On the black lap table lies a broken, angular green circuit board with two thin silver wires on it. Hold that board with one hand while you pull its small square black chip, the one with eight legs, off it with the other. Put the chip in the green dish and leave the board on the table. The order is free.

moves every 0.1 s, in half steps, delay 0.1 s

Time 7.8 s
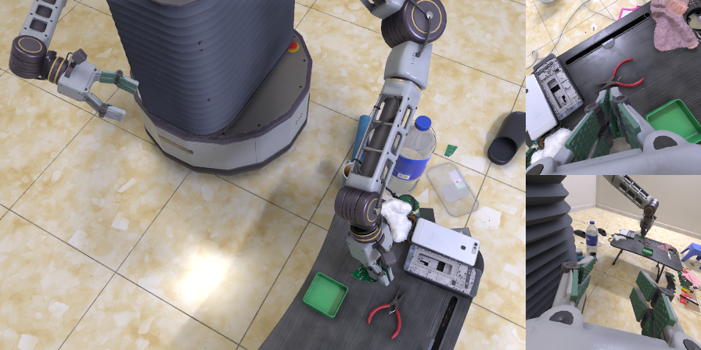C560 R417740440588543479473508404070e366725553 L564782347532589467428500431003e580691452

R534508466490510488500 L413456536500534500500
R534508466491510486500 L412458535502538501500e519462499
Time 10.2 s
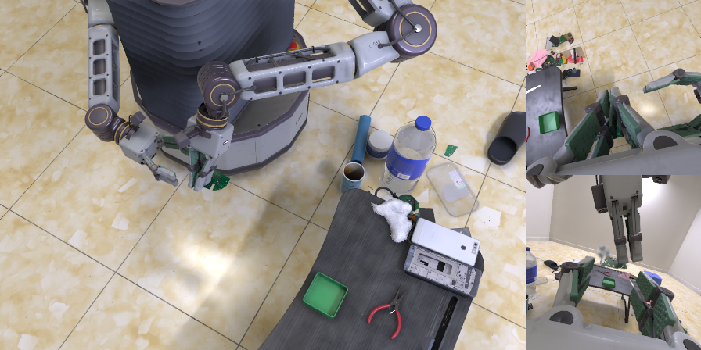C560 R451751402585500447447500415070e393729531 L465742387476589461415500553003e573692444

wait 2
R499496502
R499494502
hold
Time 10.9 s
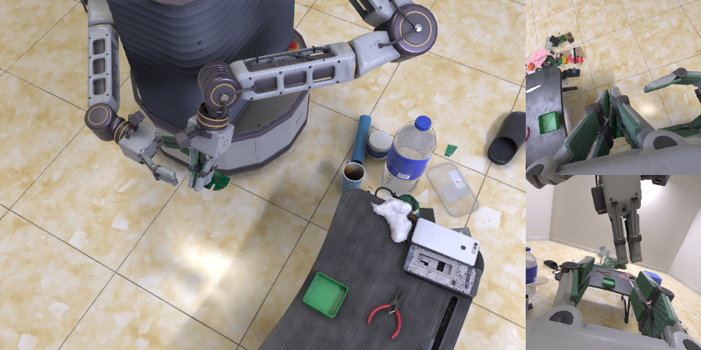C560 R451750402585500447447500415070e392729531 L465742387476589461415500552003e573692444

Re491498495
Re474494493
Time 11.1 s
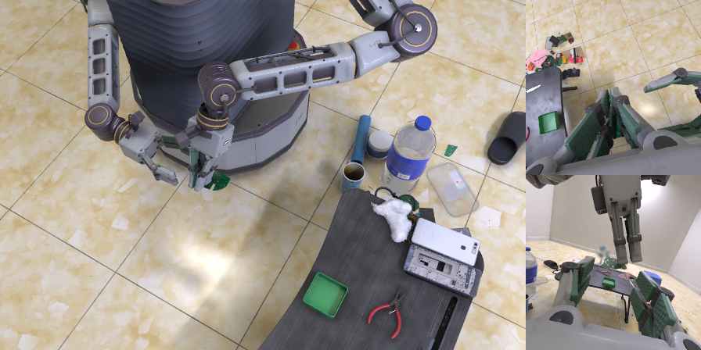C560 R451750402585500447447500415070e392729531 L465742387476589461415500552003e573692444

Re464490490
Re463488489
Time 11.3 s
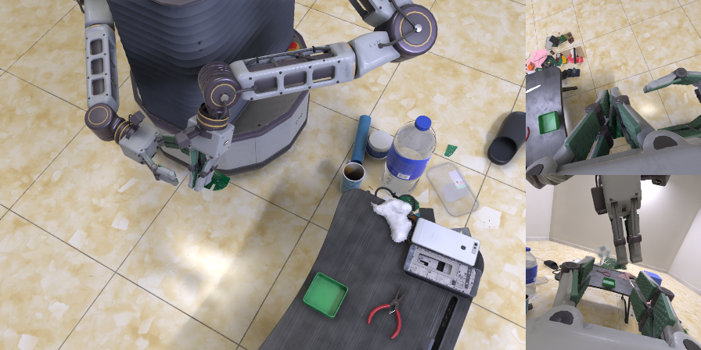C560 R451750402585500447447500415070e390729531 L465742387476589461415500552003e573692444

R499496502e465488489
Re466486487
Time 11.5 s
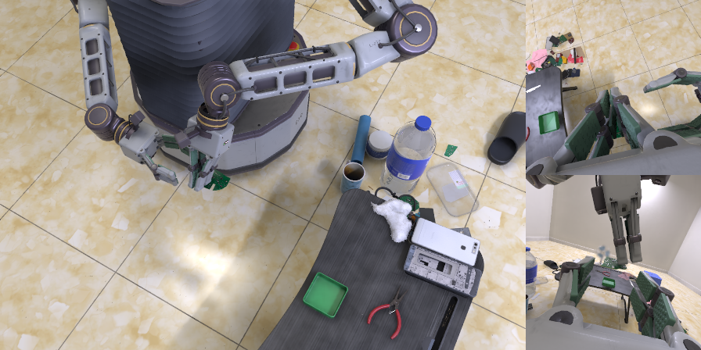C560 R451750402585500447447500415070e386727530 L465742387476589461415500552003e573692444

Re467486485
R500498500500500500494e473486483
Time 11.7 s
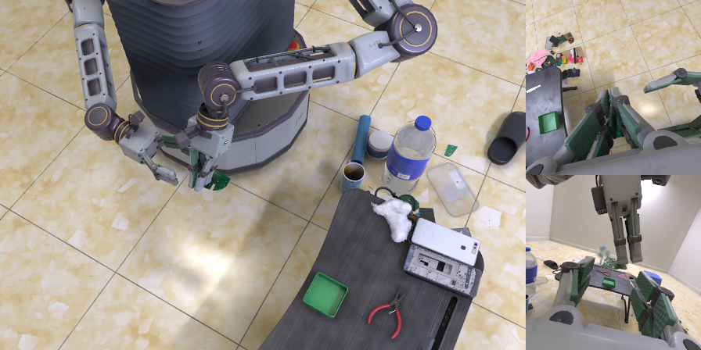C560 R451750402585500447447500415070e382726529 L465742387476589461415500552003e573692444

R513504493e495492479
R525506482
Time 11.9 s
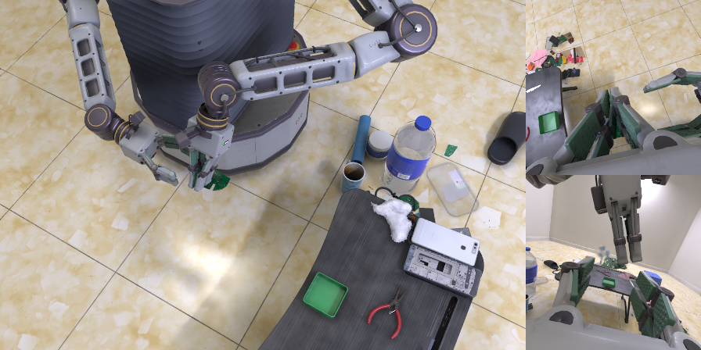C560 R451751402585500447447500415067e378725527 L465742387476589461415500552003e573692444

R540506476
R546506472497500501500
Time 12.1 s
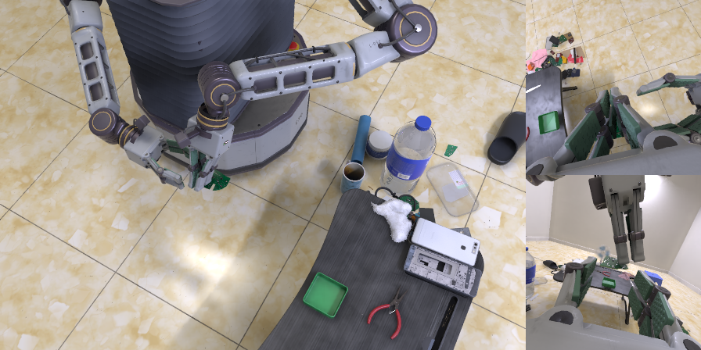C560 R454752400585500447447500415064e380724525 L465742387476589461415500552003e573692444

R545504474e531488458
R539500477499500502500e517482459
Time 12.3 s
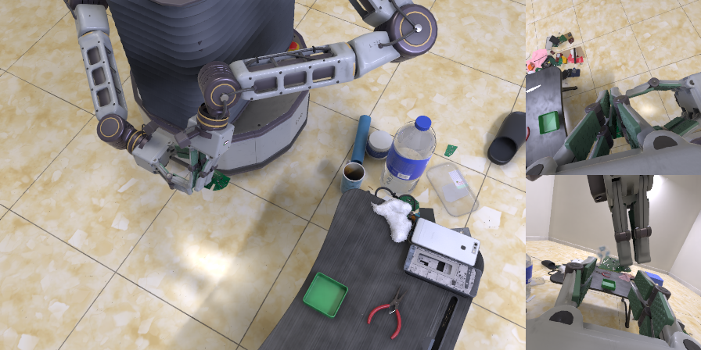C560 R460753396585499448448499415064e385724521 L465742387476589461415500552003e573692444

R527496483e510484469
R519496490e507490479
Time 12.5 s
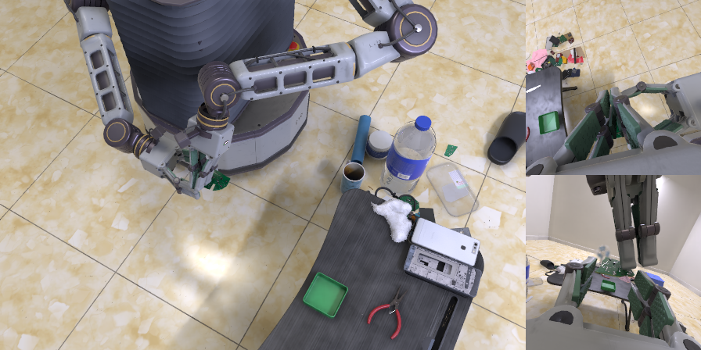C560 R464753394585500448448499415064e387722517 L465742387476589461415500552003e573692444

R509496496
hold
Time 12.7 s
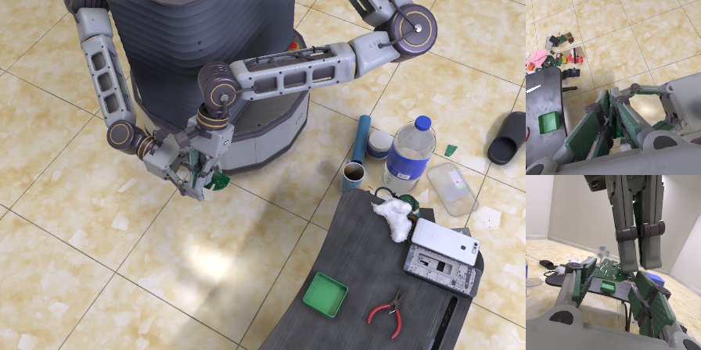C560 R465753393585500448448498415064e388721514 L465742387476589461415500552003e573692444

hold
R499498502
R499498502500500500494
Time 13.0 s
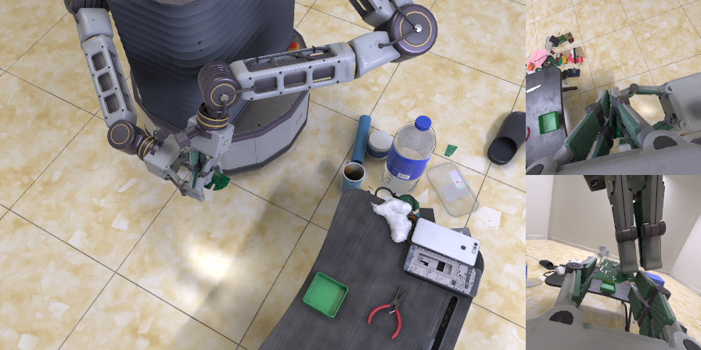C560 R465753393585500447447499415064e388721514 L465742387476589461415500552003e573692444

R499498502
R499498502498500499460e499496493
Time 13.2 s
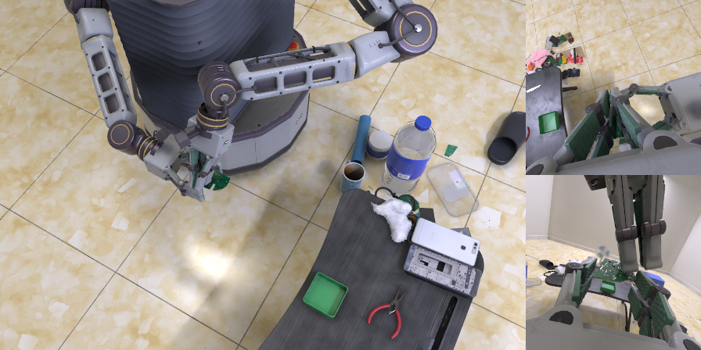C560 R465753393585500447447499415061e388721514 L465742387476589461415500552003e573692444

R499498502498500499460
R499498502500500500460
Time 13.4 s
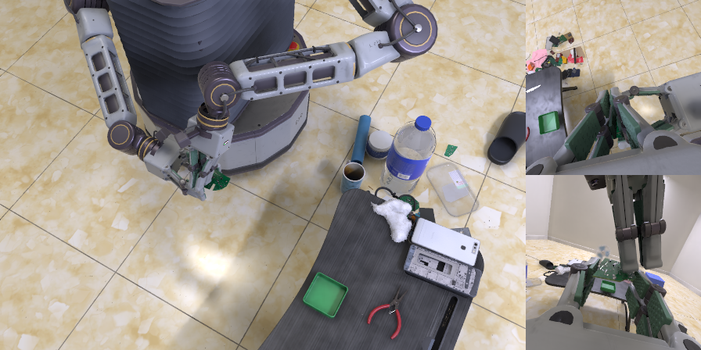C560 R465753393585500447447498415052e388721514 L465742387476589461415500552003e573692444

R499496502500500500490
R499496502500500500490
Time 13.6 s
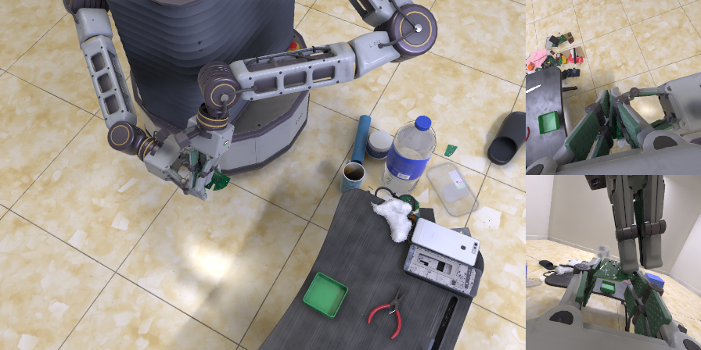C560 R465753393585500447447499415051e387720514 L465742387476589461415500552003e573692444

R500496500500500500490
hold
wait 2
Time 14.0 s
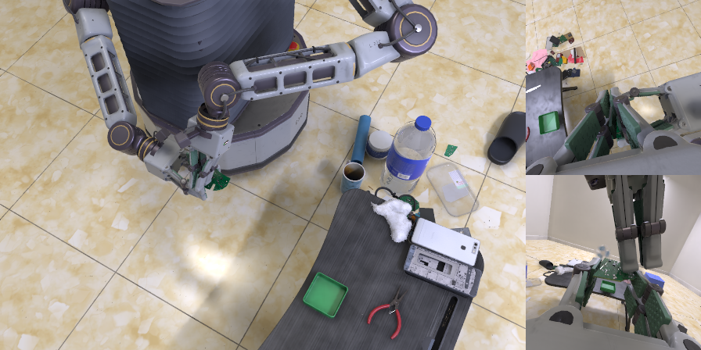C560 R465753392585500447447499415051e387720513 L465742387476589461415500552003e573692444

hold
L499492502
L499488502
L501484503
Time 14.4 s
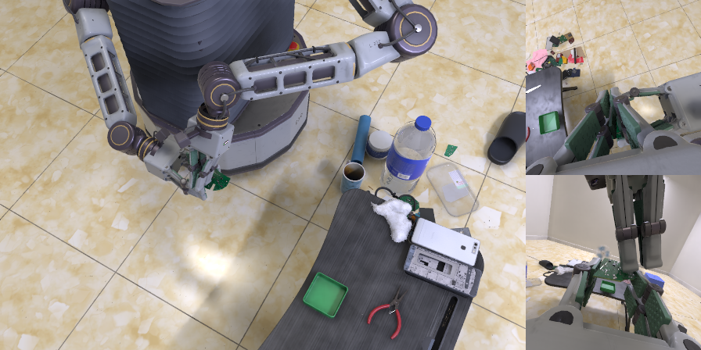C560 R465753392585499447447498415051e387720513 L465741387476589461415500552003e573692444

L500484504
L498484504
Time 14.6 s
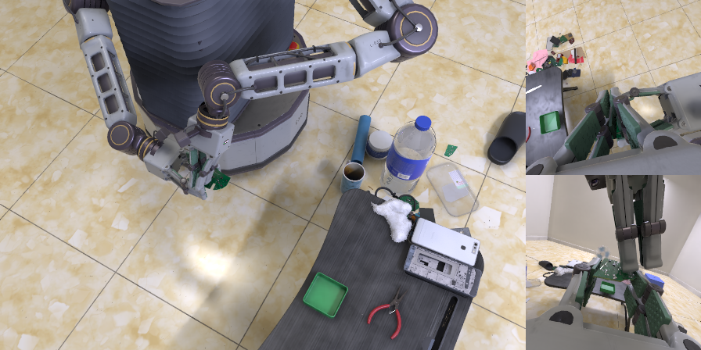C560 R466752392585499448448498415051e387720513 L465741387476589461415500552003e573692444

L498482504
L498482504
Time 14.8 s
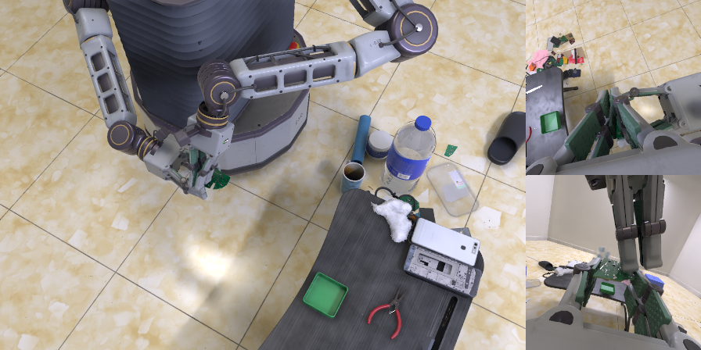C560 R466752392585499448448498415051e387720513 L465740387476589461415500552003e573692444

L499482502
R498510504
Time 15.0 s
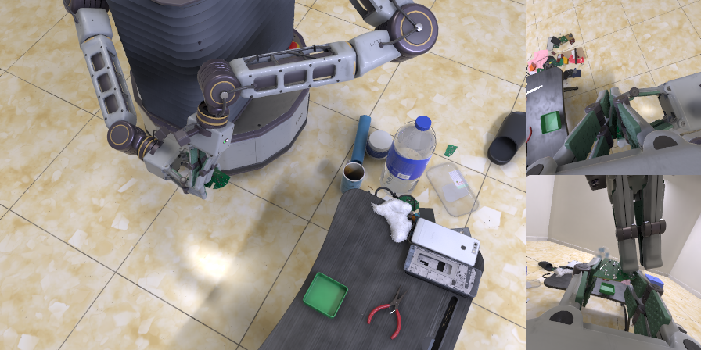C560 R466752392585498448448498415051e387720513 L465740387476589461415500552003e573691444

hold
L498484504
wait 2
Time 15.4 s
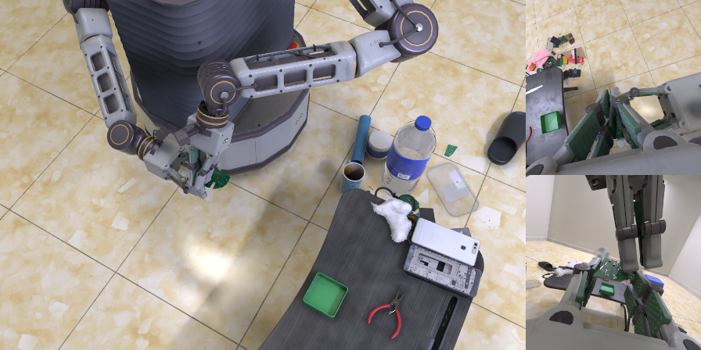C560 R466751392585498448448498415051e387720514 L465740387476589461415500552003e573691443

L502484501
hold
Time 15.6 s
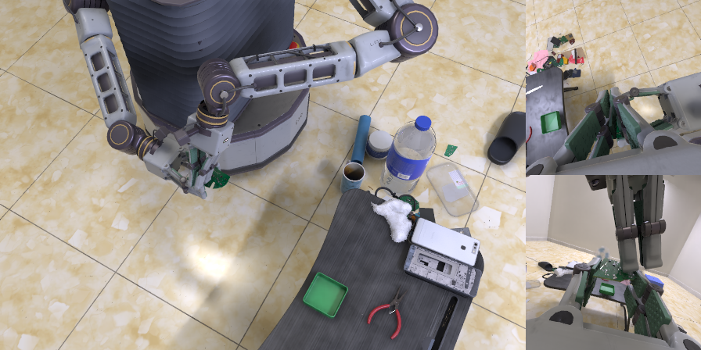C560 R466751392585498448448498415051e387720514 L465740387476589461415500553003e573691443

L505482498
L505482498
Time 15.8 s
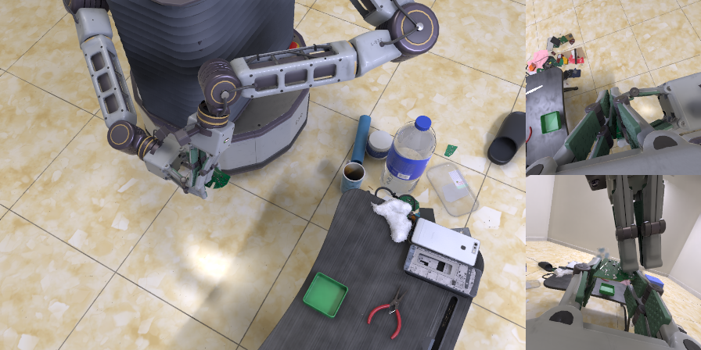C560 R466751392585498448448498415051e388720513 L465739387476589461415500553003e573691443

L508482497
L509484496
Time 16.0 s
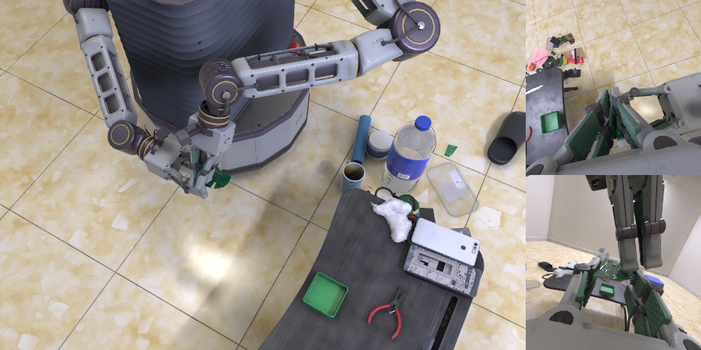C560 R466751392585498448448498415051e388720513 L466739386475589461415499553001e574690444

L510494498
L508500497
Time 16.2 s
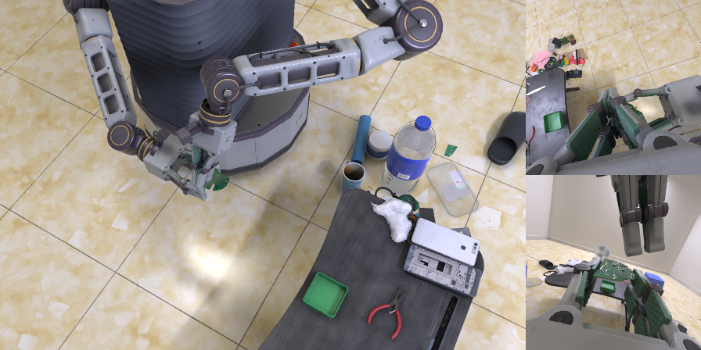C560 R465754393585500447447499415051e387720514 L467737386476589461415500552000e575689443

L507500499
hold
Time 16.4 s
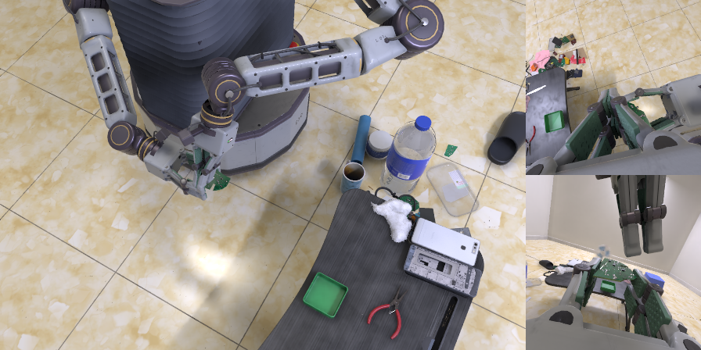C560 R465754393585500447447499415051e387720514 L467737385476589461415500552000e575688443

hold
L495498504500500500514
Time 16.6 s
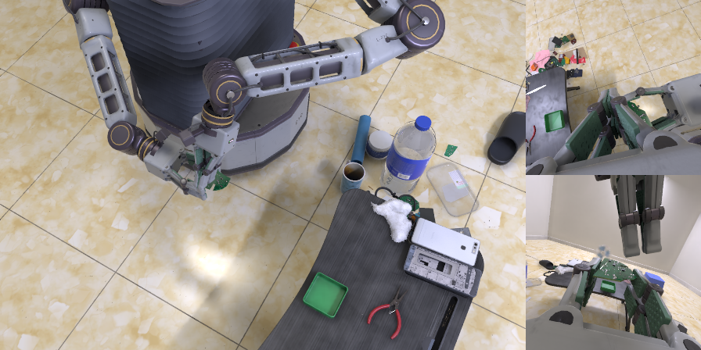C560 R465754393585500447447499415051e387720514 L468737385476589461415500552000e575688443

L492502507
L489504508500498500500
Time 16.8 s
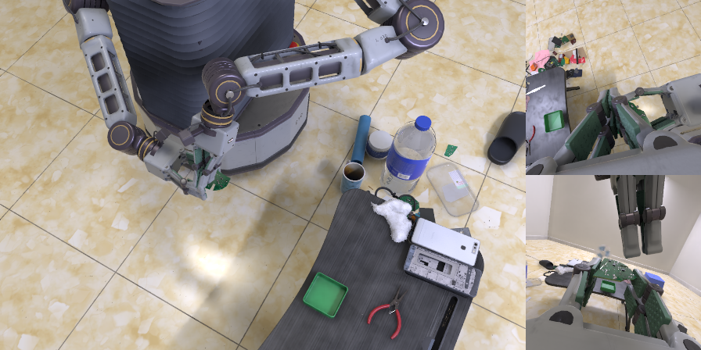C560 R465753393585500447447499415051e387720514 L467738386476589461415500553006e575688443

L490504506
L492502507500498500500
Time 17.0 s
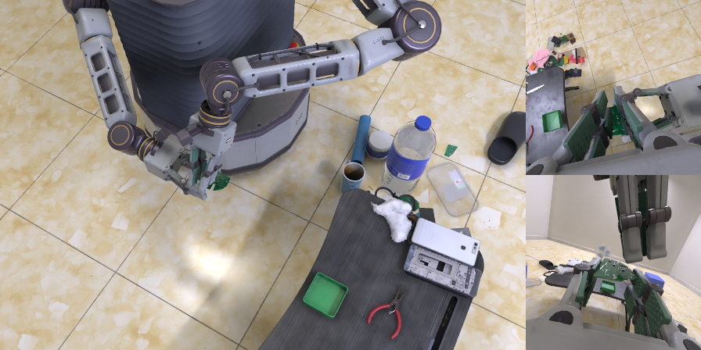C560 R465753393585500447447499415051e387720514 L466738386476589461414500552014e574690443

L495500506
hold
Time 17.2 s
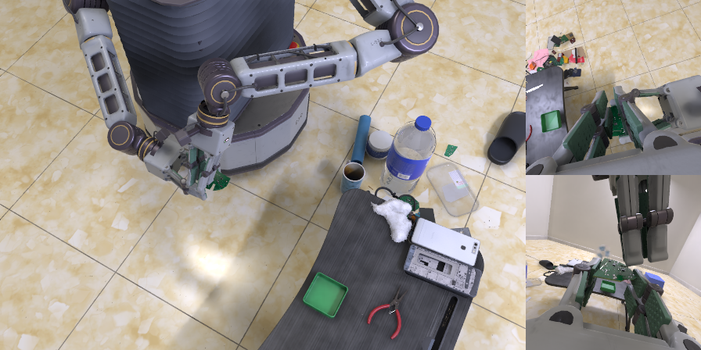C560 R465753393585500447447499415051e387720514 L465739387476589461414500551014e573691443

hold
hold
L499504502502500501500
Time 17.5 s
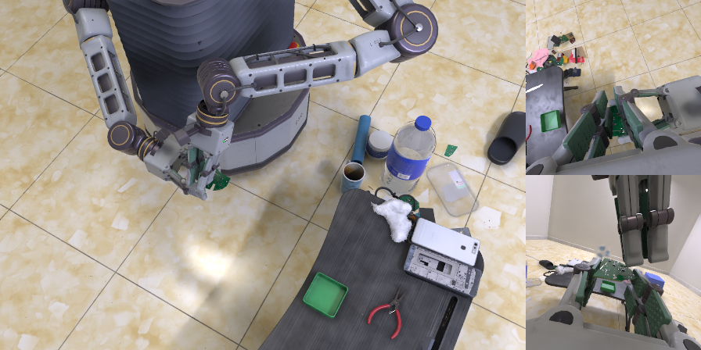C560 R465753393585500447447499415051e387720514 L465739387476589461414500551014e573691443

L501512503
L501512503
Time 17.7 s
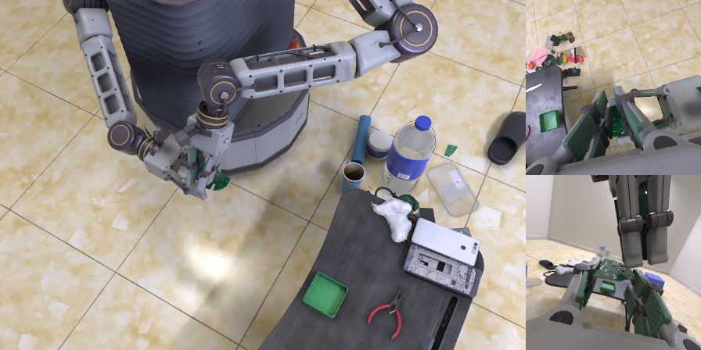C560 R465753393585500447447499415051e387720514 L465740387476589462414499551014e573692443

L499508502
L499506502
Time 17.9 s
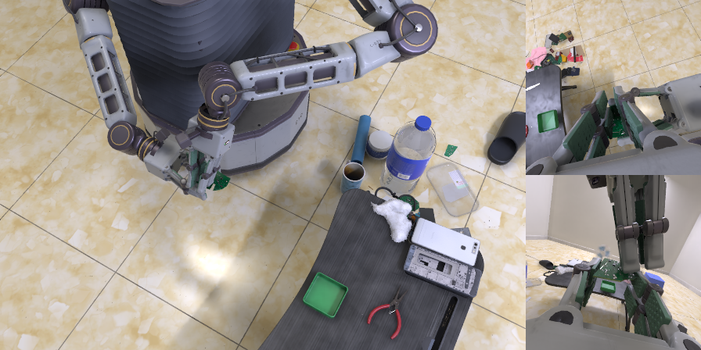C560 R465754393585500447447499415051e387720514 L465742387476589462414499551014e573692444

L499504502
hold
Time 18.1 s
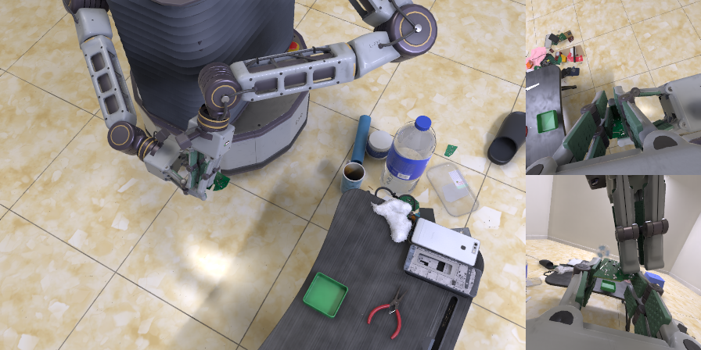C560 R465754393585500447447499415051e387720514 L465742387476589462414499551014e573692444

L499502502
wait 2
L499504502500500500493
L499504502500500500493
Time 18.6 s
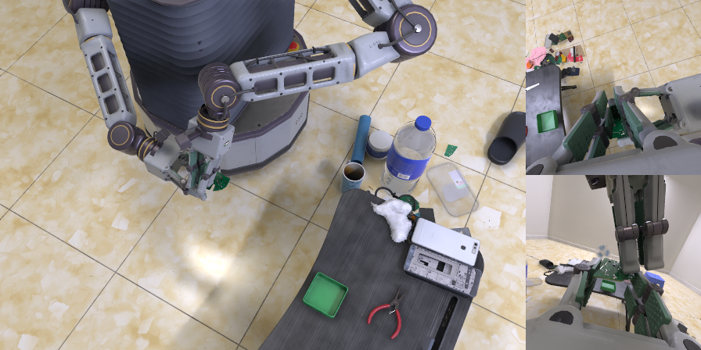C560 R465754393585500447447499415051e387720514 L465742387476589462414499551014e573692444

L499504502500500500493
L502502501500500500495
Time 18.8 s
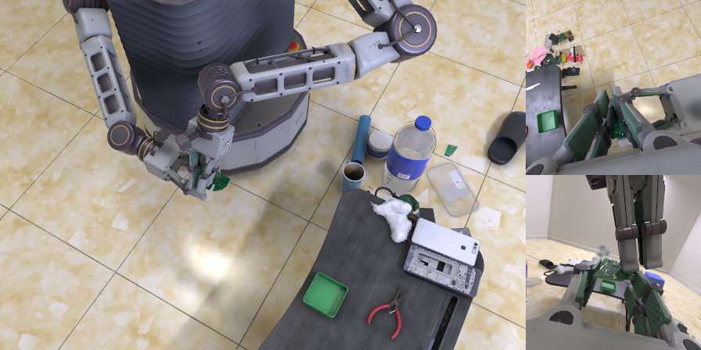C560 R465754393585500447447499415051e387720514 L465742387476589462414499551005e573693444

hold
L501502503
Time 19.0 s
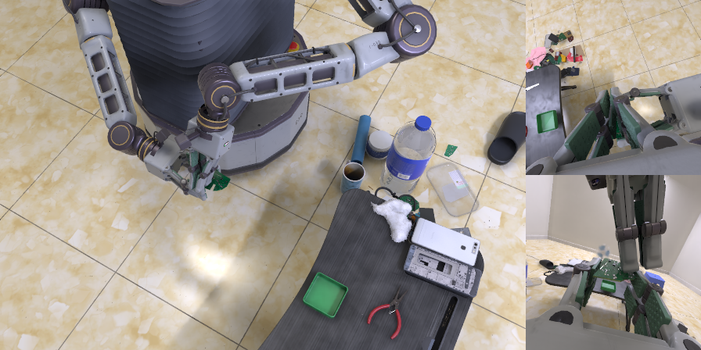C560 R465754393585500447447499415051e387720513 L465742387476589462414499551004e573692444

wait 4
L501498503
L501494503
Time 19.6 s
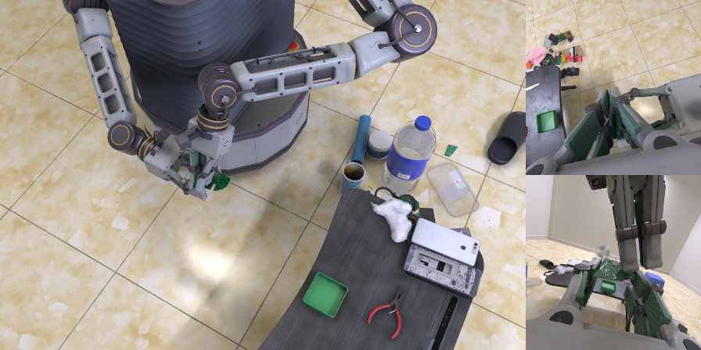C560 R465754393585500447447499415051e387720513 L465742387476589462414499551003e573692444

L502492501
L503490499
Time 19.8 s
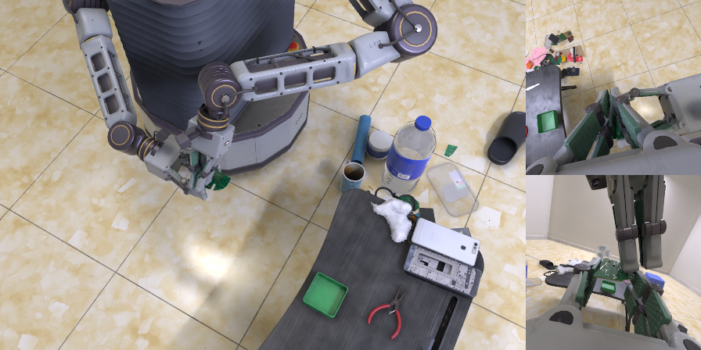C560 R466753393585500448448498415051e387720513 L465742387476589462414499551003e573692444

L505486498
L508484497
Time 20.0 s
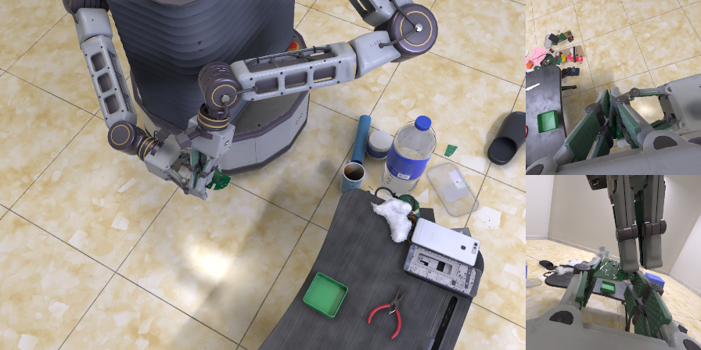C560 R466753392585500448448498415051e387720513 L465741387476589462414499551003e573692444

L509484496
L510486494
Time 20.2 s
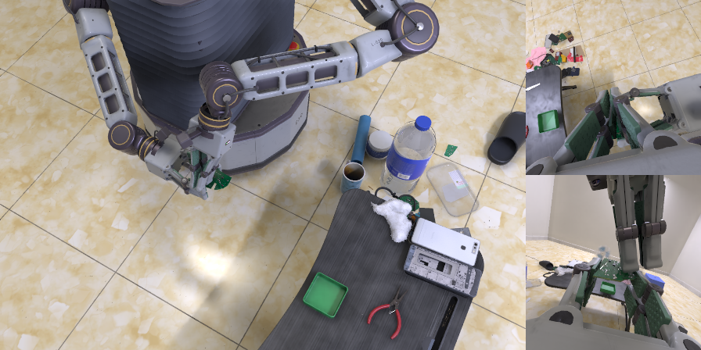C560 R466752392585499448448498415051e388720513 L466741387476589462414498551003e574691444

L510486494
L511488492
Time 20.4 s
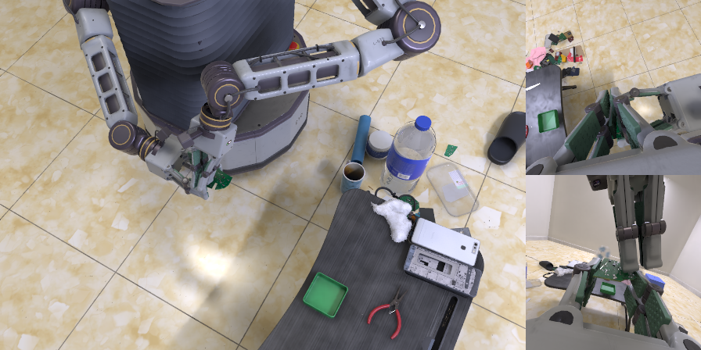C560 R467752392585499448448498415051e388720513 L466740386475589463414498551003e574690444

L513488493
L514488491
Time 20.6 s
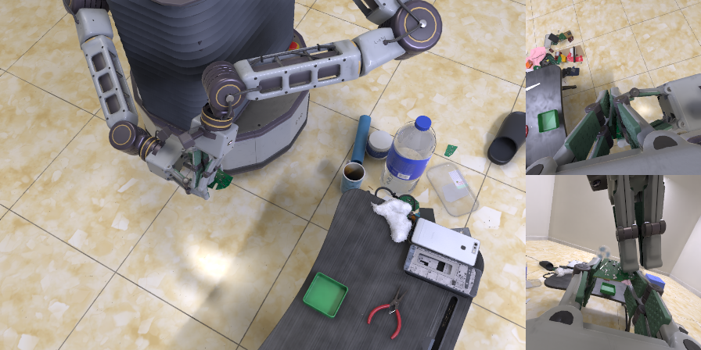C560 R467752392585499448448498415051e388720513 L467740386475589463414497551003e575690444

L514488491
L515488490
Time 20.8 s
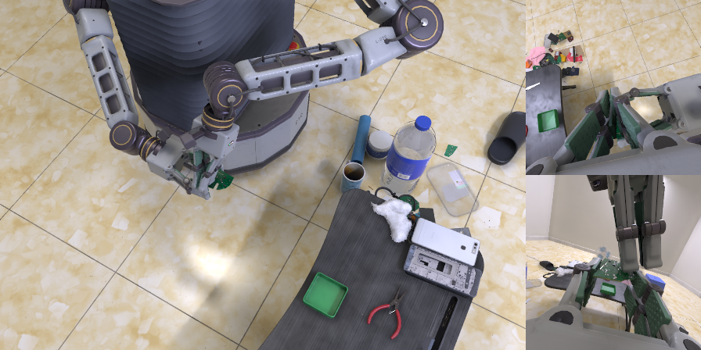C560 R467752392586499448448498414051e388720512 L467740386474589463414497551003e575689444

hold
hold
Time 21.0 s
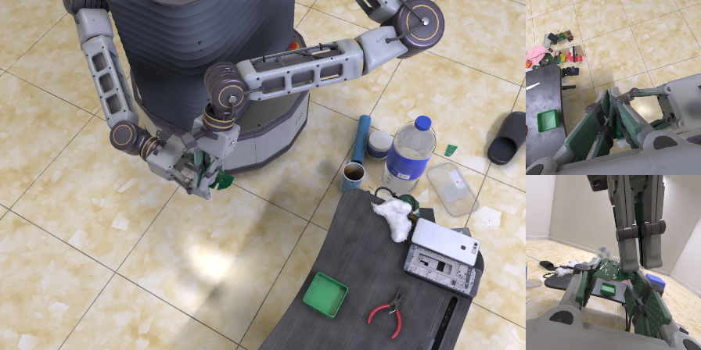C560 R468752392586500448448498414051e388720512 L467740386474589463414496551003e576689444

hold
L515488490
L515488488
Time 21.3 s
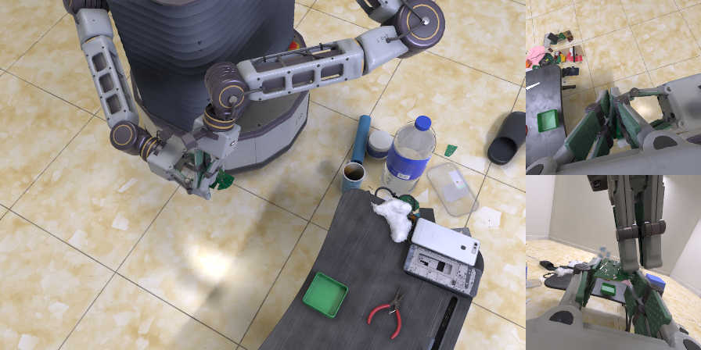C560 R468751392586500448448498414051e388720512 L468740386474589463414496551003e576689444

L518486487
L508490497
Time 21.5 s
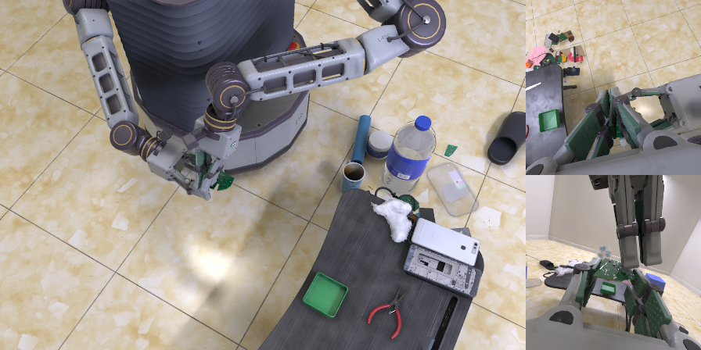C560 R466753392585500448448498415051e388720513 L469739384475589462414498551003e576688444

L504494500
L503496499
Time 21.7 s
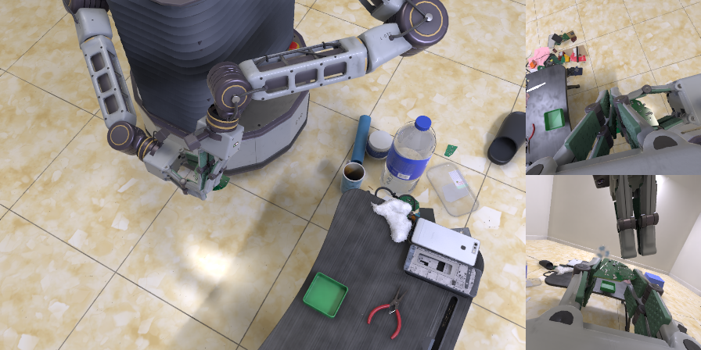C560 R465753393585500447447499415051e387720514 L470738384476589462414499551003e577686444

L503496499
hold
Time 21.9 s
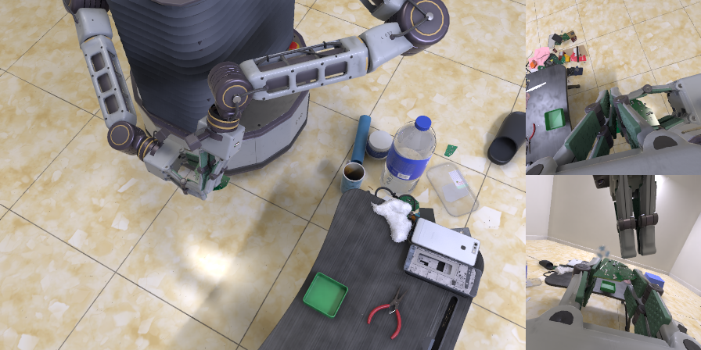C560 R465753393585500447447499415051e387720514 L471738384476589462414499551003e577686444

hold
hold
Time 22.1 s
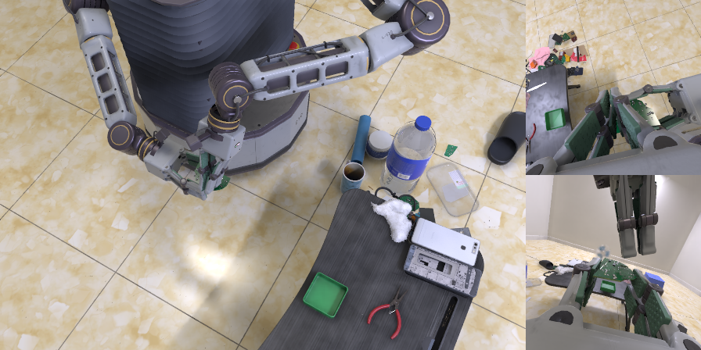C560 R465753393585500447447499415051e387720514 L471738383476589462414499551003e577686444

L519496490500498500500
L541498474
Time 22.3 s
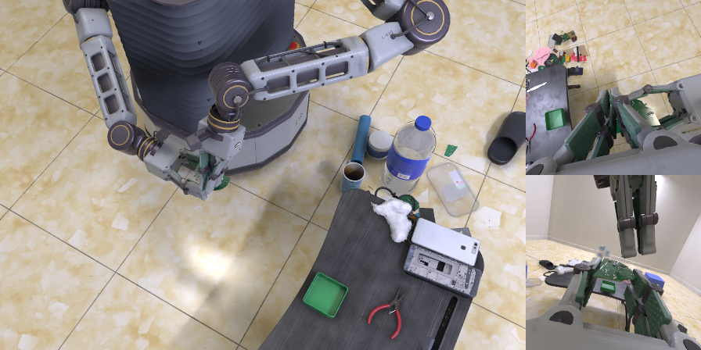C560 R465753393585500447447499415051e387720514 L471738383476589462414499551003e577686444

L562508463501498498500
L574520453501496498500
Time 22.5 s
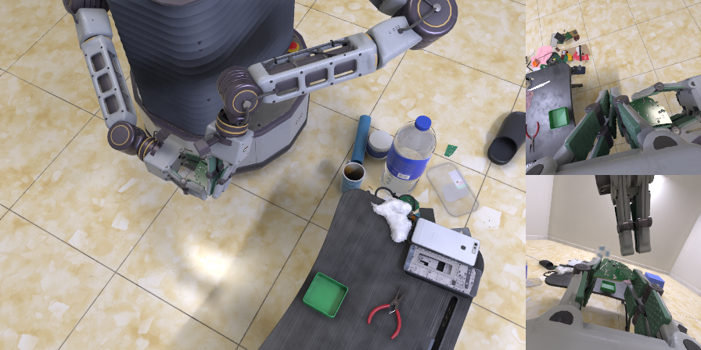C560 R465753393585500447447499415051e387720514 L477738380476589462414499551003e580682444

L578532450501494498500
L578542450501492498500
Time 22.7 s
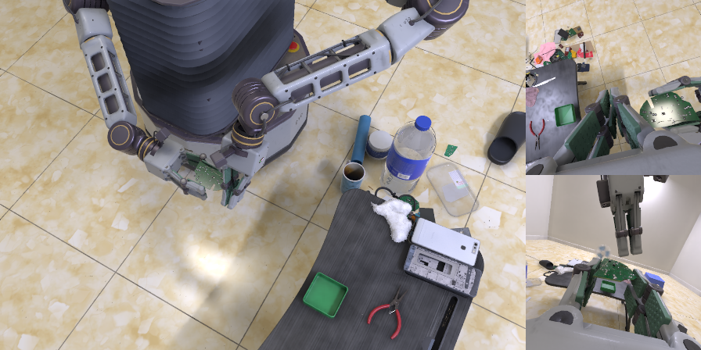C560 R465753393585500447447499415051e387720514 L485742374478590462413499549003e584675445

L572550452501492498500
L572556454501492498500
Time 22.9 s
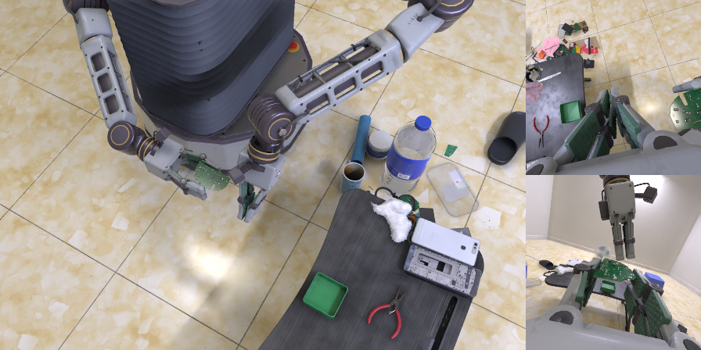C560 R465753393585500447447499415051e387720514 L493747369479590462412499547003e586671445

L569558455501490498500
L569558455501490498500
